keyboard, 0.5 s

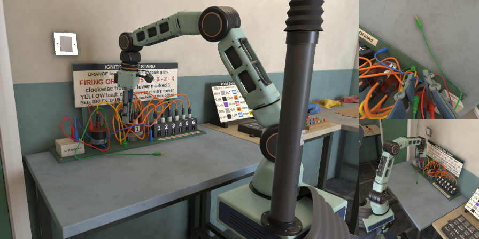R -201 242 1048, -11 99 11, -9 11 -99, 21. Base. Camera 387, 0 23 97, 100 -2 0

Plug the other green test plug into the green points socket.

> d46 f51 s35 k5 q6 l34
